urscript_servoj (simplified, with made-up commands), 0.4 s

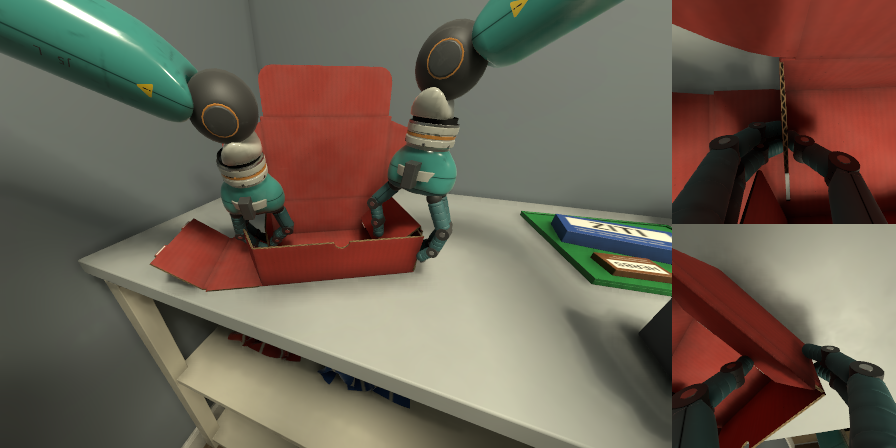R joints 105 43 -111 87 -73 53 6, 510 -107 874, 6 7 -100, -62 -78 -9, 58, tips 0 -42 145, 12 27 145, -12 39 146. L joints 94 44 -101 91 -108 55 -11, 552 125 843, 34 1 -94, 5 -100 1, 0, tips 0 7 144, 12 -7 144, -12 -5 146. Torso joints 482. Base. Head 0 28. Camera 198 0 1066, 88 0 -47, 0 -100 0
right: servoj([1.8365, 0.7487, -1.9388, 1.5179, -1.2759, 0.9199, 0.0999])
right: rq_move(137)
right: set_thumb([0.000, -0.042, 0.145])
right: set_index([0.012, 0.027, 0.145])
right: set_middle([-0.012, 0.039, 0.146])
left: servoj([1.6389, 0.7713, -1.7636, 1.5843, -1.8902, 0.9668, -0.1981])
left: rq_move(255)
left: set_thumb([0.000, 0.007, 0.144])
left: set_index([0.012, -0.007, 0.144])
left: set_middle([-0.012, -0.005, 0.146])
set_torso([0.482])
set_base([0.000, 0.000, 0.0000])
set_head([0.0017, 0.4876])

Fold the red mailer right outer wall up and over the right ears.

right: servoj([1.8505, 0.9104, -1.9840, 1.7469, -1.4872, 0.6554, 0.3357])
right: rq_move(150)
right: set_thumb([0.000, -0.034, 0.145])
right: set_index([0.012, 0.027, 0.146])
right: set_middle([-0.012, 0.038, 0.146])
left: servoj([1.6231, 0.7618, -1.7702, 1.5657, -1.8796, 0.9580, -0.2174])
left: rq_move(254)
left: set_thumb([0.000, -0.023, 0.124])
left: set_index([0.012, 0.016, 0.133])
left: set_middle([-0.012, 0.019, 0.132])
set_base([0.000, 0.000, 0.0001])
